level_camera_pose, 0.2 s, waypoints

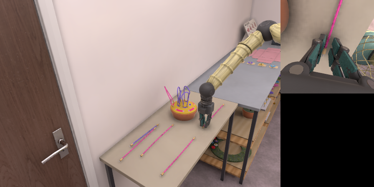R 339 820 1078, 2 100 1, 78 -1 -63, 19. Base. Camera 847, -4 48 88, 100 8 0
R585705520502600501578499437019 B500500500

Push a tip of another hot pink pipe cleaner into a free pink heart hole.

R585708520502600502578499437019
